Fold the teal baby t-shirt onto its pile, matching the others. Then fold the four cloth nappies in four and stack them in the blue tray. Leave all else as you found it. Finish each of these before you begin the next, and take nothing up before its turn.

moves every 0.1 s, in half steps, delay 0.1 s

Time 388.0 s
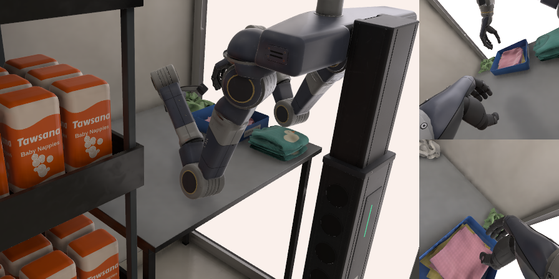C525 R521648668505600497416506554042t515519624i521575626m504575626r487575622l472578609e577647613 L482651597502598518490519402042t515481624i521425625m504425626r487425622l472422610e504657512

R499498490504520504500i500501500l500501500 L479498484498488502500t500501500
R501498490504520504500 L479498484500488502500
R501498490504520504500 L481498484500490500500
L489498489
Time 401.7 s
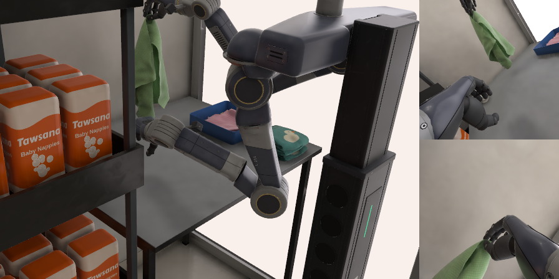C525 R455580638448572545445431547000t517544621i522557626m504557625r487551622l473554609e543624606 L461656559479588542540547421043t515482624i521424625m504424626r487424622l472422610e546658501

hold
hold
hold
hold
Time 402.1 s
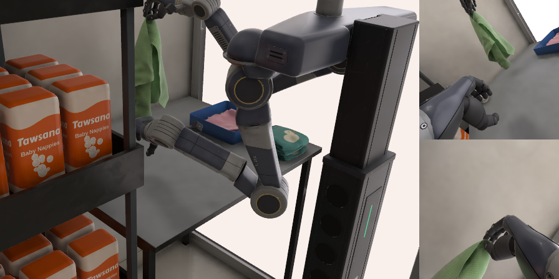C525 R455580638448572545445431547000t517544621i522557626m504557625r487551622l473554609e543624606 L461656559479588542540547421043t515482624i521424625m504424626r487424622l472422610e546658501

hold
hold
hold
hold
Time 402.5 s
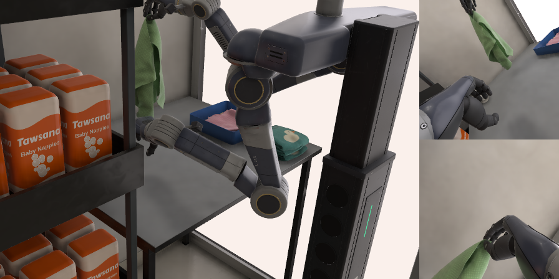C525 R455580638448572545445431547000t517544621i522557626m504557625r487551622l473554609e543624606 L461656559479588542540547421043t515482624i521424625m504424626r487424622l472422610e546658501

hold
hold
hold
hold
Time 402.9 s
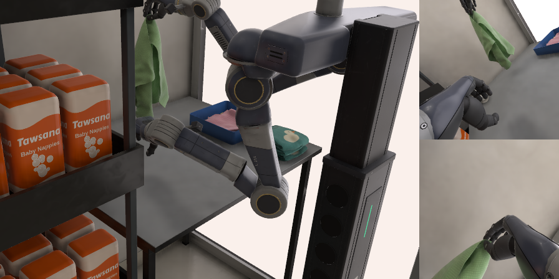C525 R455580638448572545445431547000t517544621i522557626m504557625r487551622l473554609e543624606 L461656559479588542540547421043t515482624i521424625m504424626r487424622l472422610e546658501

hold
hold
hold
hold
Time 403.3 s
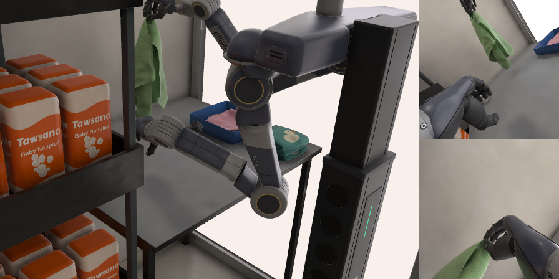C525 R455580638448572545445431547000t517544621i522557626m504557625r487551622l473554609e543624606 L461656559479588542540547421043t515482624i521424625m504424626r487424622l472422610e546658501

hold
hold
hold
hold
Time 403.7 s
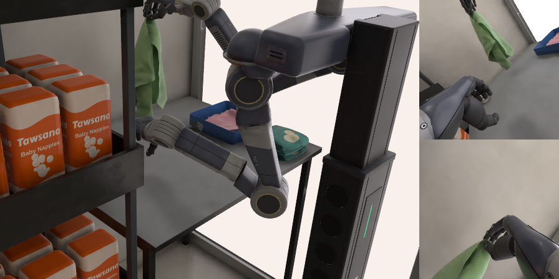C525 R455580638448572545445431547000t517544621i522557626m504557625r487551622l473554609e543624606 L461656559479588542540547421043t515482624i521424625m504424626r487424622l472422610e546658501

hold
hold
hold
hold
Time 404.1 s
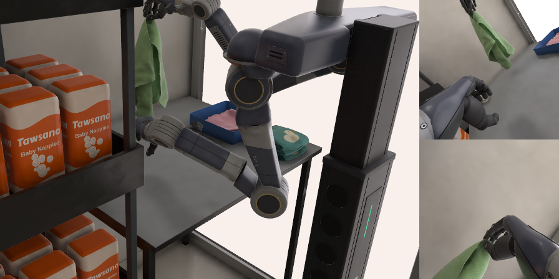C525 R455580638448572545445431547000t517544621i522557626m504557625r487551622l473554609e543624606 L461656559479588542540547421043t515482624i521424625m504424626r487424622l472422610e546658501

hold
hold
hold
hold
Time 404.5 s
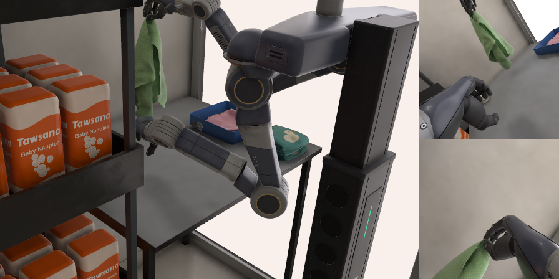C525 R455580638448572545445431547000t517544621i522557626m504557625r487551622l473554609e543624606 L461656559479588542540547421043t515482624i521424625m504424626r487424622l472422610e546658501

hold
hold
hold
hold
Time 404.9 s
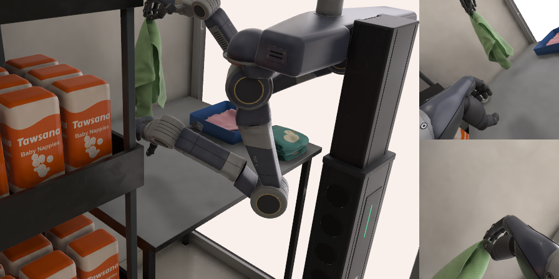C525 R455580638448572545445431547000t517544621i522557626m504557625r487551622l473554609e543624606 L461656559479588542540547421043t515482624i521424625m504424626r487424622l472422610e546658501

R487504509
R470510517
R464512521500500498500
R462514520
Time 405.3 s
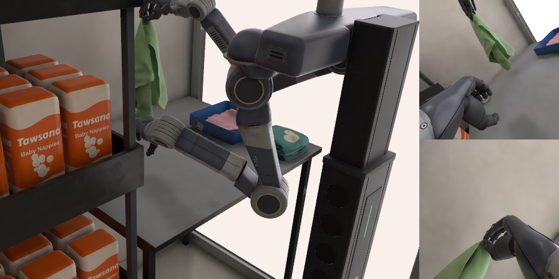C525 R450582641448572545445431547000t517544621i522557626m504557625r487551622l473554609e542623606 L461656559479588542540547421043t515482624i521424625m504424626r487424622l472422610e546658501

R462520520498500500500
R464528519496500498500
R479532510
R496538498498500498500
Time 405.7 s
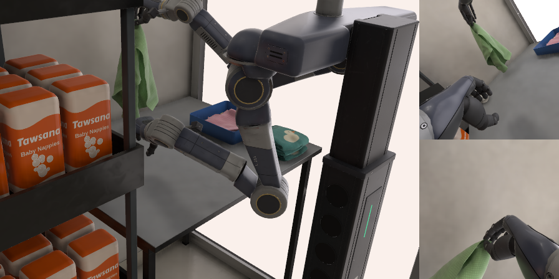C525 R442587645450574544444433548000t517544621i522557626m504557625r487551622l473554609e540620606 L461656559479588542540547421043t515482624i521424625m504424626r487424622l472422610e546658501

R516544485496500496500
R529546475496500496500
R535550467494500495500
R538548464494500495500
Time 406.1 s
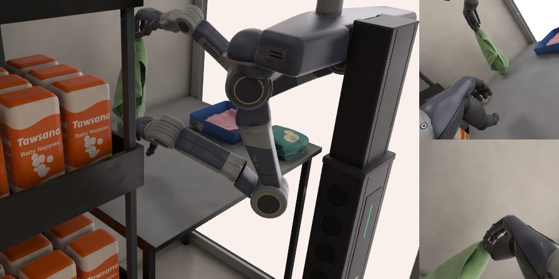C525 R445597641452577542442436550000t517544621i522557626m504557625r487551622l473554609e543626605 L461656559479588542540547421043t515482624i521424625m504424626r487424622l472422610e546658501

R536544463494500495500e527536491
R536542465495500493500
R537538468495500493500
R538536466495498493500
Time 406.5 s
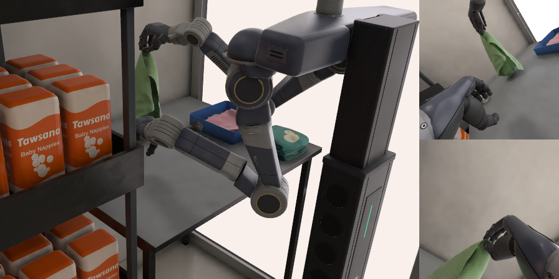C525 R453607633455580539439440552000t517544621i522557626m504557625r487551622l473554609e549635602 L461656559479588542540547421043t515482624i521424625m504424626r487424622l472422610e546658501

R538534466497496494500
R540532466497496494500
R540532466495496493500
R540532466495496493500
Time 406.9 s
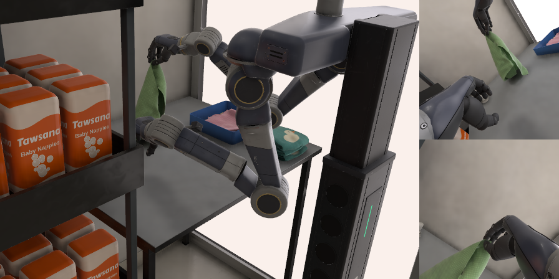C525 R461615626457583535435445553000t517544621i522557626m504556625r487551622l473554609e555641599 L461656559479588542540547421043t515482624i521424625m504424626r487424622l472422610e546658501

R542532466495496493500
R542530466495496493500m500495498
R542530466495496493500
R542532466495494493500
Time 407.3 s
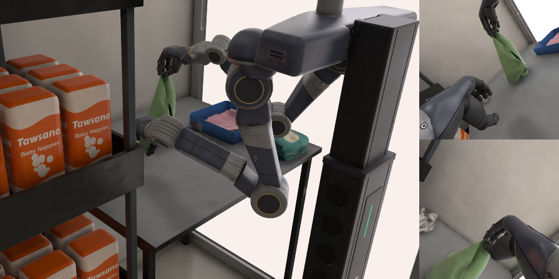C525 R470622618460586531431450553000t517544621i522557626m504556625r487551622l473554609e562647596 L461656559479588542540547421043t515482624i521424625m504424626r487424622l472422610e546658501

R540532466495494493500
R539532468495496493500
R539532468495496493500
R539534470495494491500
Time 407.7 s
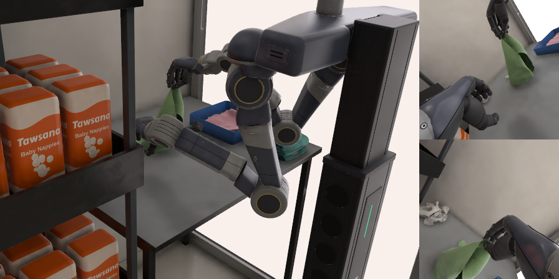C525 R479630611463589526427455552000t517544621i522557626m504556625r487551622l473554609e569652592 L461656559479588542540547421043t515482624i521424625m504424626r487424622l472422610e546658501

R537534469495494491500
R537534469497494494500
R537534469497494494500
R537534469495494493500
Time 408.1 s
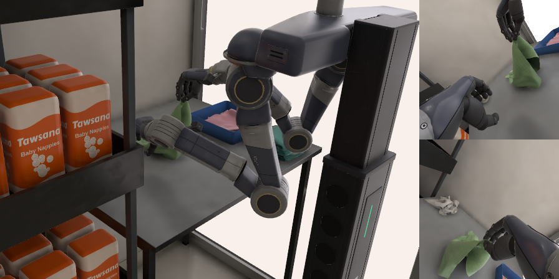C525 R487638604467592521423461549000t517544621i522557626m504556625r487551622l473554609e578656589 L461656559479588542540547421043t515482624i521424625m504424626r487424622l472422610e546658501

R537534469495492491500
R537536469495492491500
R537536471495492493500
R537536471497492494500
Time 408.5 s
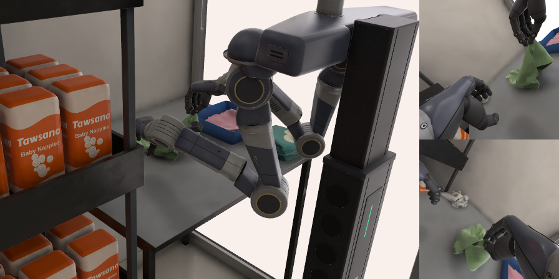C525 R495646598471594516418467547000t517544621i522557626m504556625r487551622l473554609e587659585 L461656559479588542540547421043t515482624i521424625m504424626r487424622l472422610e546658501

R537536471497492492500
R537534471495492491500
R537534471495492491500
R537536473497492492500
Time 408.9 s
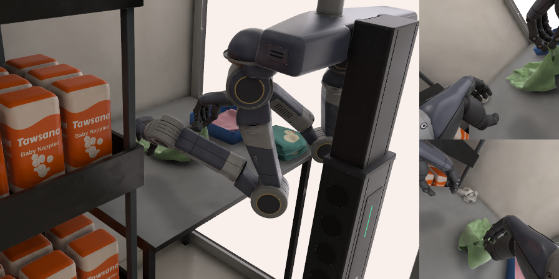C525 R503654591476596512413473542000t517544621i522557626m504556625r487551622l473554609e597660581 L461656559479588542540547421043t515482624i521424625m504424626r487424622l472422610e546658501

R535538473497490492500
R535536471497490492500
R535536473497490492500
R533534475497490492500
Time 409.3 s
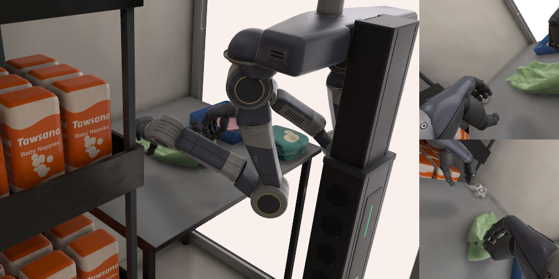C525 R511662585481598508409480536000t517544621i522557626m504556625r487551622l473554609e608660577 L461656559479588542540547421043t515482624i521424625m504424626r487424622l472422610e546658501

R522520484
hold
hold
hold
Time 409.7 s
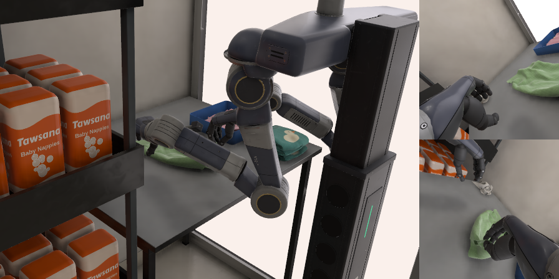C525 R514666583484599506407483533000t517544621i522557626m504556625r487551622l473554609e614659575 L461656559479588542540547421043t515482624i521424625m504424626r487424622l472422610e546658501

hold
hold
hold
R500500498
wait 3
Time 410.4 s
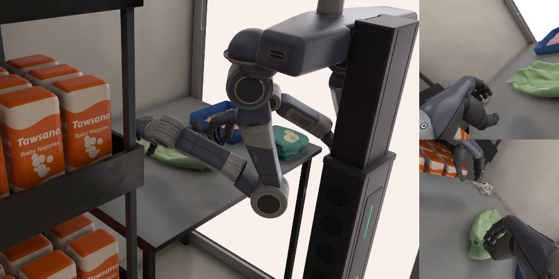C525 R514666583484599506407483533000t517544621i522557626m504556625r487551622l473554609e614659575 L461656559479588542540547421043t515482624i521424625m504424626r487424622l472422610e546658501

L493500527496496498500
L487500555492492495500
L485500567490490495500
L485502567488488495500
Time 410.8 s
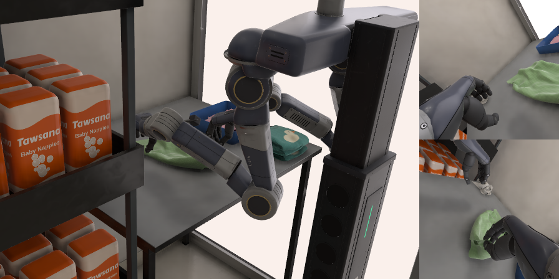C525 R514666583484599506407483533000t517544621i522557626m504556625r487551622l473554609e614659575 L459657567480591537545543421043t515482624i521424625m504424626r487424622l472422610e541659500

L486504565488490495500
L486506563490490495500
L488508561492490495500
L488508561490490495500
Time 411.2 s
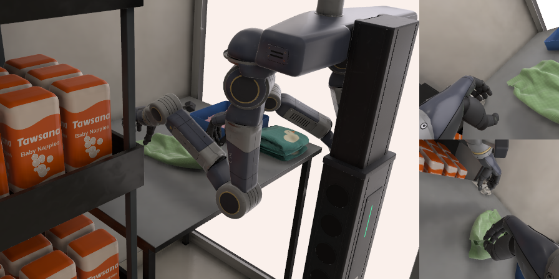C525 R514666583484599506407483533000t517544621i522557626m504556625r487551622l473554609e614659575 L455658581481594528553534422043t515482624i521424625m504424626r487424622l472422610e527661501

L488508561491490493500
L490510561491490493500
L490514561491490493500
L490516559491490493500
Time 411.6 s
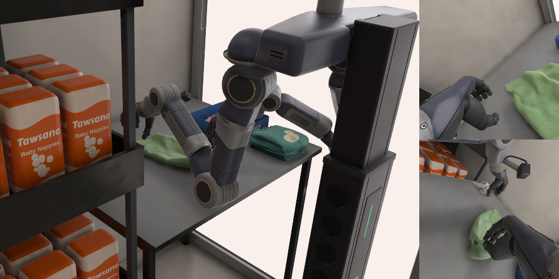C525 R514666583484599506407483533000t517544621i522557626m504556625r487551622l473554609e614659575 L452661594485597519560525424043t515482624i521424625m504424626r487424622l472422610e512659508

L490520559493490493500e448482539
L490522559493490493500e452480539
L490526557491490493500
L492528558493490493500
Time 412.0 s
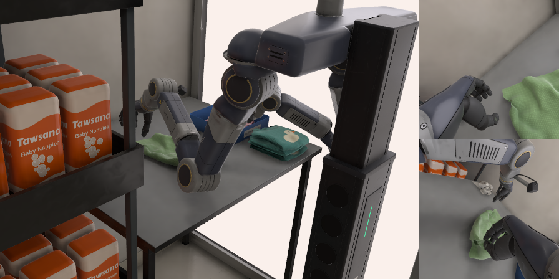C525 R514666583484599506407483533000t517544621i522557626m504556625r487551622l473554609e614660575 L449666607489599512567516427043t515482624i521424625m504424626r487424622l472422610e501655516

L492530558493490493500
L493530552493490491500
L497518530
L501504508500498500500
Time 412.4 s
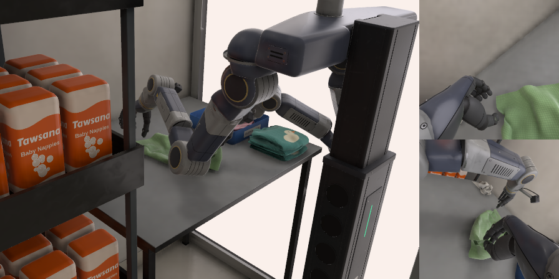C525 R514666583484599506407483533000t517544621i522557626m504556625r487551622l473554609e614660575 L448673619495600505573507432043t515482624i521424625m504424626r487424622l472422610e494649527

hold
L502498498
hold
L500502500t500499500m500501500r500501500l500501500
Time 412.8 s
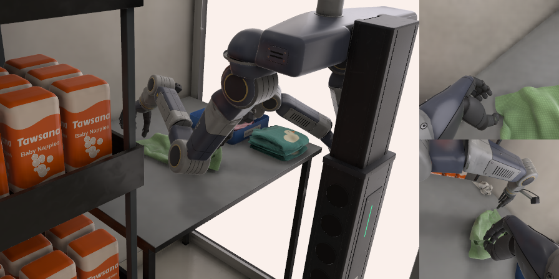C525 R514666583484599506407483533000t517544621i522557626m504556625r487551622l473554609e614660575 L448673619495600505573507432043t515482624i521424625m504424626r487424622l472422610e494649528

L502512504498502498500t501494499i500503499m501502499
L505524509498504498500t500497500i500503500m500503500r500503500
L507530511498504498500t501495500m500502500l500503500
L507530511498504498500t500500501m500502500l500501500
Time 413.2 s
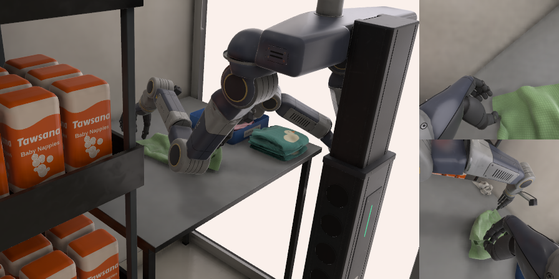C525 R514666583484599506407483533000t517544621i522557626m504556625r487551622l473554609e614660575 L448677621496600504572506431037t515479624i521427625m504426625r487426622l472423610e494648529

L503524506t500494499i500503499m500502499l500502500
L502520502t500501500i500501500m500501500
L502518498500500500500t500502500
L502516498i500499501
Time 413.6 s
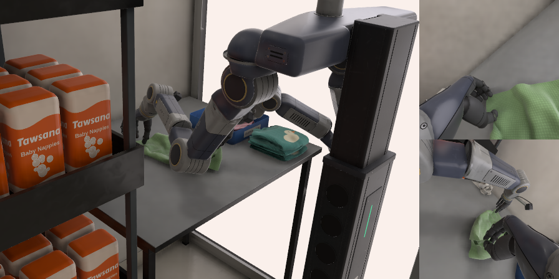C525 R514666583484599506407483533000t517544621i522557626m504556625r487551622l473554609e614660575 L449683622497600503571504430033t515476624i521429625m504428625r487427622l472425610e494648529

L502518498i500499500
L502516498
L502510498
hold
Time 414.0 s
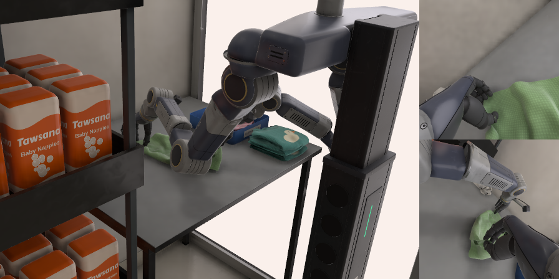C525 R514666583484599506407483533000t517544621i522557626m504556625r487551622l473554609e614660575 L449685622497600504571505430036t515479624i521428625m504428625r487427622l472425610e495649529

Lr500503500l500503500
Lt501493499i500503499m500502499r500506500l500506500
Lt502485497i500507499m500504499
Lt502479495i500510498m500506498
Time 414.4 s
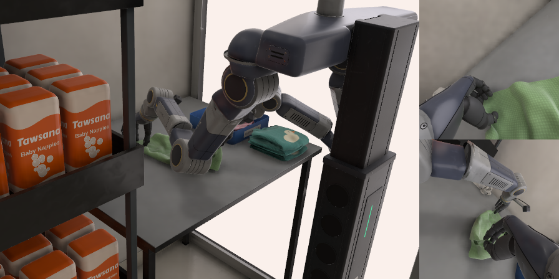C525 R514666583484599506407483533000t517544621i522557626m504556625r487551622l473554609e614660575 L449685622497600503571504430033t515477624i521429625m504429625r487431622l472429610e495649529

L500508498r500502500l501502500
Lt501490498i500506499m500505500r500503500l500503500
Lt500497500r500504500l500504500
Lt499502502i500501501r500504500l500504500
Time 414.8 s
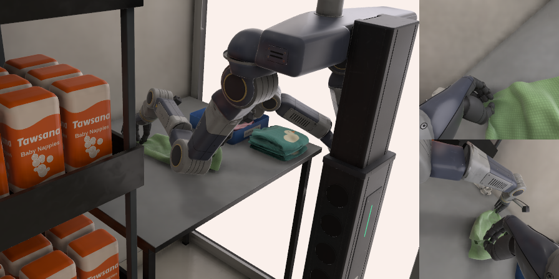C525 R514666583484599506407483533000t517544621i522557626m504556625r487551622l473554609e614660575 L448686622497600504571505430006t517458620i521438623m504435623r487434622l472433610e495649529

Lt499505502m500501501r500504500l500504499
Lt499506502i500499501l500502500
Lt499507502i500497501m500499501r500499500l500499500
Lt499509503i500496502r500497500l500496500
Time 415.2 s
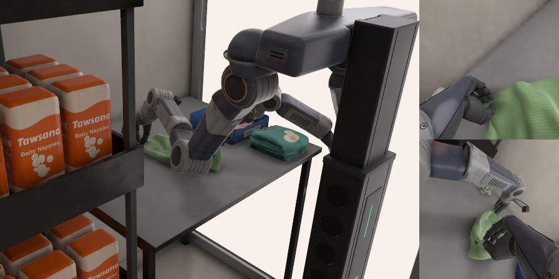C525 R514666583484599506407483533000t517544621i522557626m504556625r487551622l473554609e614660575 L448686622497600504571505430009t516462622i521439624m504437624r487439622l472437609e495649529

Lt499510503i500496502m500498502
Lt500504502i500498501m500499501r500503500l500503500
Lt501493498i500504498m500503499r500505500l500505500
Lt502485495i500509497m500505498l500505500
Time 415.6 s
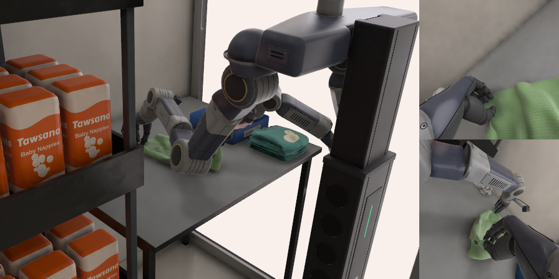C525 R514666583484599506407483533000t517544621i522557626m504556625r487551622l473554609e614660575 L448685622497600504571505430015t515466623i521436625m504436625r487438622l472435609e495649529

hold
Lt501493498i500504499
Lt500495498i500503499m500501500r500501500l501501500
Lt500493498i499504499m500502500
Lt501492497i499505499r500501500l500501500
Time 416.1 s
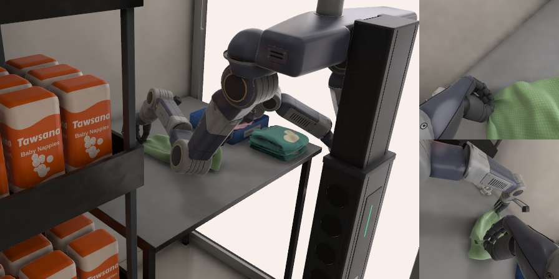C525 R514666583484599506407483533000t517544621i522557626m504556625r487551622l473554609e614660575 L448686622497600504571505430000t516456621i521442623m504441623r487441622l472439609e495649529

Lm500502500r500501500l500501500
Lt501492497i500506499m500502500r500502500l500502500
hold
Li500507498m500502499
Lt501490496i500507498m500503499r500501500l500501500
Ll500501500
hold
Li499508498r500501500l500501500
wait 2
Lt501489496r500501500l500501500
hold
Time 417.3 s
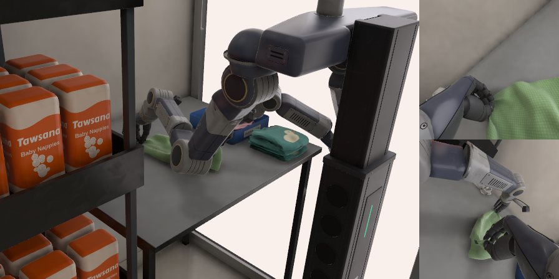C525 R514666583484599506407483533000t517544621i522557626m504556625r487551622l473554609e614660575 L448686622497600504571505430000t515456622i520442625m504444624r487445622l472444609e495649529

Lm500502500
Li500509497m500503499
Lt502489495r500501500
R502496502 L502500496t502488495l500501500
R504488504500500502500 L503480494502500502500
R507480507502500504500 L503458494505500507500
R509478507502500504500 L503446494507500509500
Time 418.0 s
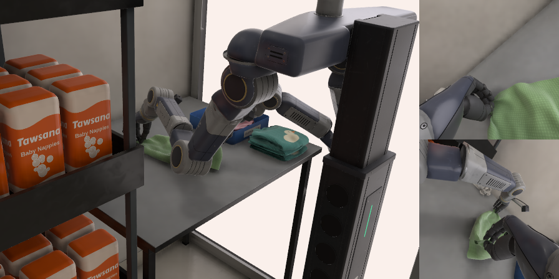C525 R514664584483598506407482533000t517544621i522557626m504556625r487551622l473554609e614660575 L449683622496600505571507430000t515456622i521442625m504444624r487447622l472445609e495649528

R509478507502500504500 L505444494507500509500
R507478507502500504500 L505444492507500507500
R505478509502500504500 L503444492507500507500
R503478508502500504500 L503444492507500507500
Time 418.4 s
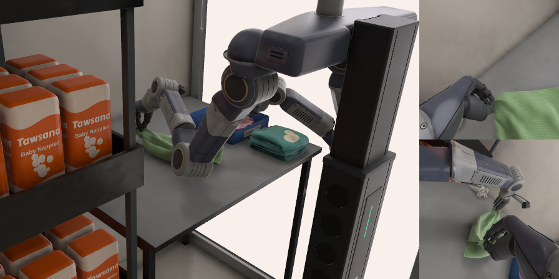C525 R516659585480598507408478533000t517544621i522557626m504556625r487551622l473554609e614660574 L449671621489599511570515430000t515456622i521442625m504444624r487447622l472445609e496650527

R503478506502500504500 L503444492507500507500
R504478504501500506500 L503444492507500507500
R504480504503500506500 L505442492507500509500e490496497
R501480506 L505440492507500509500
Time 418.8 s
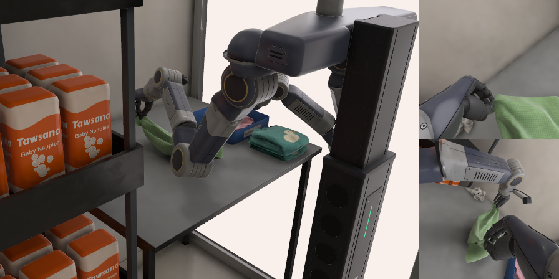C525 R516655587476597508409475533000t517544621i522557626m504556625r487551622l473554609e614660574 L449659620484597516569523431000t515456622i521442625m504444624r487447622l472445609e496650526

R501478506502500504500 L503438490509500507500
R499476506502500504500 L505434490509500507500
R499476506502500504500 L505428490509500509500
R499476506501500506500 L507422489509502511500
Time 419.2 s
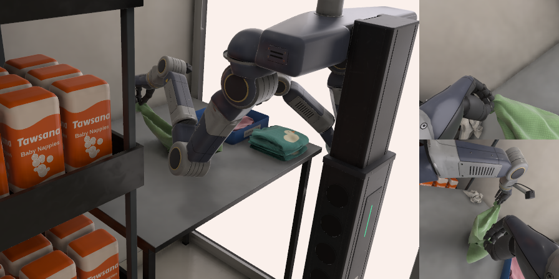C525 R516650589473596510410471532000t517544621i522557626m504556625r487551622l473554609e612660575 L450645618478595522568531433000t515456622i521442625m504444624r487447622l472445609e494649526

R497474506503500506500 L507418487509502509500
R497474508503500506500 L507416487511502509500
R497476508501500506500 L507418487511502509500
R497478508501500506500 L506424484509502509500
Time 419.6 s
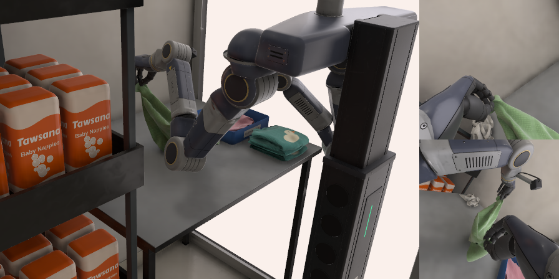C525 R515644591469594512411467532000t517544621i522557626m504556625r487551622l473554609e609660576 L451627616471591530564542435000t515456622i521442625m504444624r487447622l472445609e491647528

R497480506502500504500 L506432484507502509500
R498482504502500504500 L506442484505502507500
R498486502 L503456486506502505500
R500492502502500502500 L501470486
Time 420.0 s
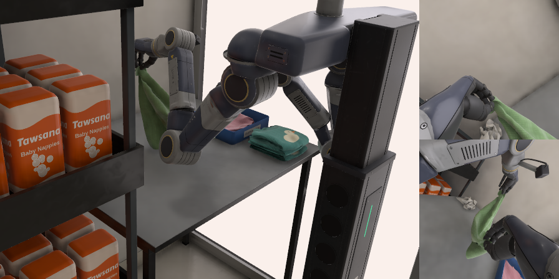C525 R514640592466593512412463532000t517544621i522557626m504556625r487551622l473554609e606661577 L451613613467587535560549437000t515456622i521442625m504444624r487447622l472445609e488643531

R500494500 L499486486502502502500e491496493
L501494492
hold
hold
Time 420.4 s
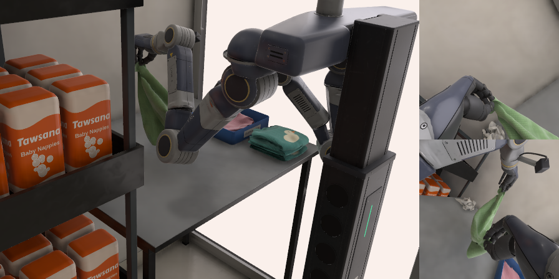C525 R513639593465593513413463531000t517544621i522557626m504556625r487551622l473554609e605661578 L451610611466586537559550437000t515456622i521442625m504444624r487447622l472445609e486643531

hold
R500492496 L497490492
R497484492500500502500 L491482485502500502500
R495484487 L490482481
